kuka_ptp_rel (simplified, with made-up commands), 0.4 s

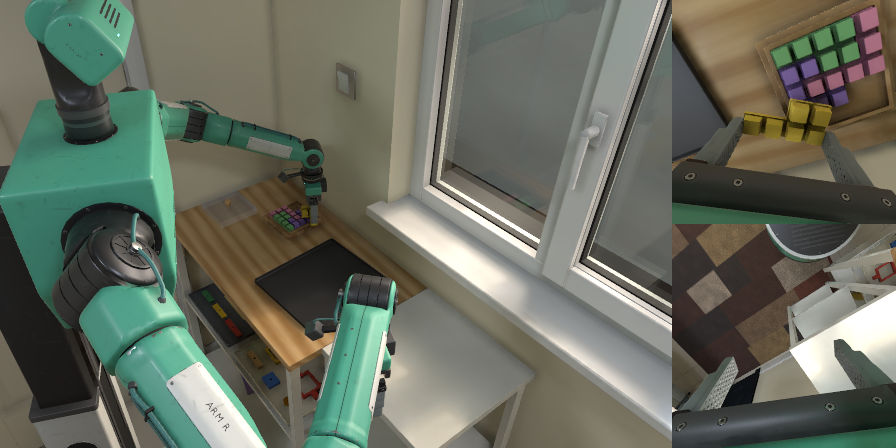R joints 48 56 -61 126 -112 96 -117, 440 -235 294, 0 0 -100, 0 100 0, 110. L joints 28 61 -47 72 69 -68 -3, 521 605 76, -1 -1 -100, 12 99 -1, 89. Torso joints 852. Base. Camera 232 -841 1129, 20 77 -60, 97 -25 0

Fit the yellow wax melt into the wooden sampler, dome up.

R: PTP_REL {A1 -0.02, A2 0.07, A3 0.02, A4 -0.02, A5 0.03, A6 -0.06, A7 -0.07}
L: PTP_REL {A1 -1.33, A2 0.01, A3 3.99, A4 -10.29, A5 2.72, A6 1.56, A7 13.84}
L: GRIP(85.4)
